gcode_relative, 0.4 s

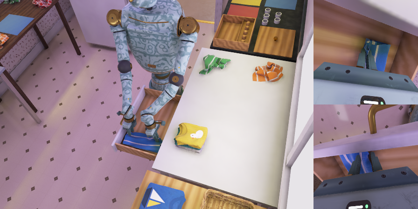R 528 -49 718, 19 -1 -98, -98 2 -19, 30. L 535 147 716, 20 29 -94, 98 -2 20, 5. Base. Camera 1335 626 2279, -54 -29 -79, -34 93 -11

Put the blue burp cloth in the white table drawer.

T1 G91 G1 X-29.1 Y0.1 Z2.6 A0.2 B4.6 C-0.2 S29.9
T2 G91 G1 X-30.4 Y1.2 Z3.1 A0.4 B4.7 C-0.1 S30.3
